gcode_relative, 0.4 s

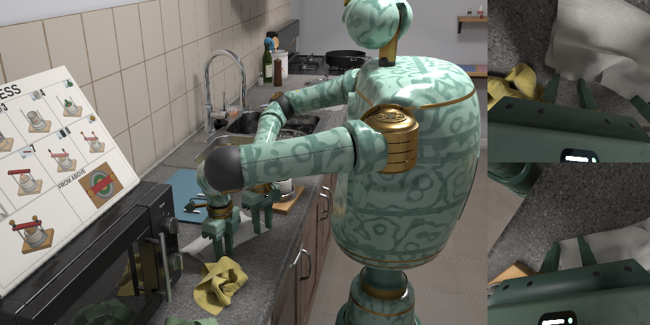R 344 -45 14, -4 4 -100, 61 79 1, 34. L 421 106 14, -4 1 -100, -36 -93 1, 34. Base. Camera 128 1126 726, 20 -90 -39, -98 -21 -4

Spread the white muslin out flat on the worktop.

T1 G91 G1 X-0.8 Y-0.8 Z-0.1 A0.1 B-0.2 C0.0 S26.9
T2 G91 G1 X0.6 Y-0.8 Z-1.0 A0.0 B-0.2 C-0.1 S26.9
